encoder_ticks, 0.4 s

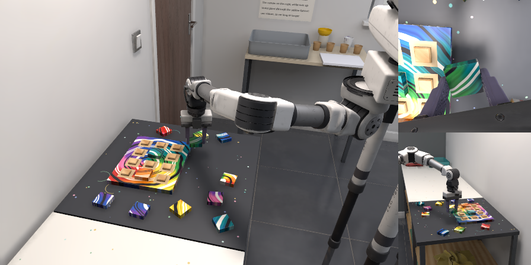R joints -39 103 101 100 79 77 14, 747 -92 79, 0 0 -100, -95 -30 0, 49. Torso joints 639. Base. Camera 529 919 749, 17 -83 -52, -98 -22 3
1607,3221,3195,3189,2941,2927,2203,49,639,0,0,2048

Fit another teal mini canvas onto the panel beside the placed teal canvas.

1628,3231,3233,3064,2902,2917,1783,48,639,0,0,2048
